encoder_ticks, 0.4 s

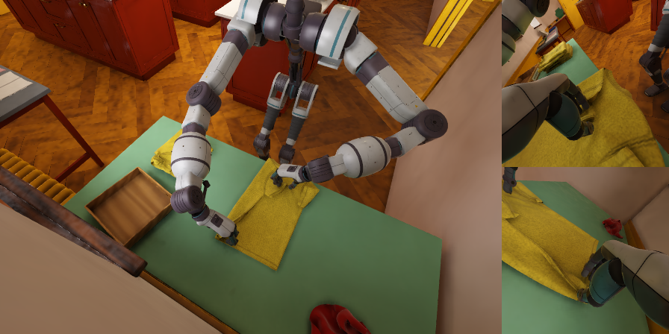R joints 91 2 -67 37 94 -67 -67, 881 121 34, 1 1 -100, 0 100 1, 30, tips 21 33 153, 30 83 154, 6 83 155. L joints 67 66 -63 113 98 -59 -56, 545 237 37, 1 0 -100, 1 100 0, 32, tips 22 -32 153, 30 -84 154, 6 -84 154. Torso joints 487. Base. Camera 1131 350 974, -51 -26 -82, -48 88 2
3080,2074,1284,2463,3121,1286,1281,30,21,33,153,30,83,154,6,83,155,2814,2793,1331,3332,3167,1373,1409,32,22,-32,153,30,-84,154,6,-84,154,487,0,0,2048

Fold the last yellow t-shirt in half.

3081,2065,1284,2452,3121,1287,1278,30,21,32,153,30,83,154,6,83,154,2810,2799,1333,3330,3172,1373,1400,32,21,-32,153,30,-85,155,6,-84,154,487,0,0,2048
